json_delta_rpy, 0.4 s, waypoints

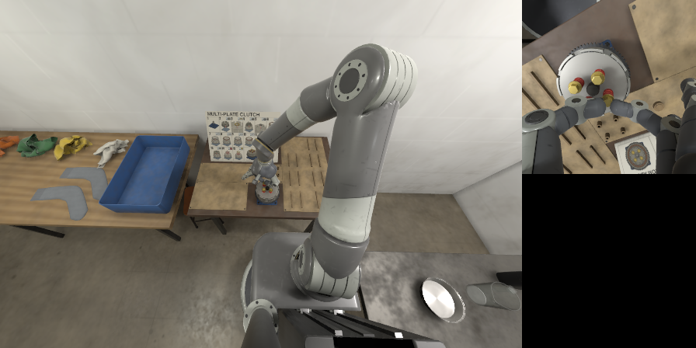R 458 155 113, 0 0 -100, 48 88 0, 5, tips 0 -16 158, 30 105 172, 0 12 160, -30 101 173. Camera 10 159 875, 55 1 -84, 3 -100 0

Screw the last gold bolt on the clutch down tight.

{"arm": {"position": {"x": 1.0, "y": -1.9, "z": -0.3}, "rotation": {"roll": 0.0, "pitch": 0.1, "yaw": -51.1}, "grip": 0.00, "thumb": {"thumb_x": 0.0, "thumb_y": 3.0, "thumb_z": -1.8}, "index": {"index_x": 0.0, "index_y": -4.5, "index_z": 2.5}, "middle": {"middle_x": 0.0, "middle_y": -5.1, "middle_z": -2.7}, "ring": {"ring_x": 0.0, "ring_y": -0.1, "ring_z": 0.1}}}
